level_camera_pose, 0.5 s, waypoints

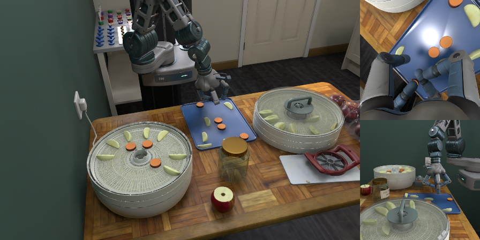R 114 685 1038, 24 96 12, -94 26 -20, 22, tips 0 -45 158, 21 0 125, 0 -4 146, -21 0 125. Base. Camera 772, -3 60 80, 100 5 0
R528671509524596512406526480022t500500500i500500500m500500500r500500500 B500500500

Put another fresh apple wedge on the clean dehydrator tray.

R544683523530594517417534455022t500499500m500500499
